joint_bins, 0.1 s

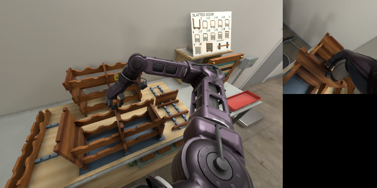R joints 91 72 -78 121 112 -65 -23, 399 -172 1086, 0 3 -100, 33 94 3, 12, tips 13 29 103, 19 53 104, 5 53 104, -8 34 55, -18 33 50. Torso joints 691. Base. Head -42 42. Camera 114 -58 1419, 55 -49 -67, -66 -75 0

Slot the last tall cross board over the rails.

128 136 131 121 131 122 123 46 128 124 129 128 129 129 128 129 129 128 128 129 128 128 129 128 128 128 128 128 128
